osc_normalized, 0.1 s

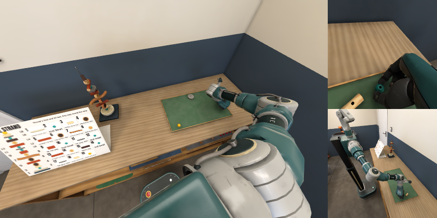R 368 -661 24, 22 -30 -93, -80 -60 0, 5, tips 15 32 125, 16 61 126, 7 43 71, -10 40 63, -21 40 57. Base. Head -28 55. Camera 116 -40 688, 51 -26 -82, -46 -89 0

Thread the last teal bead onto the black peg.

[-0.001, 0.004, 0.054, 0.000, 0.000, 0.000, 1.00, 0.000, 0.000, 0.000, 0.000, 0.000, 0.000, 0.000, 0.000, 0.000, 0.000, 0.000, 0.000, 0.000, 0.000, 0.000, 0.000, 0.000, 0.000, 0.000, 0.000]
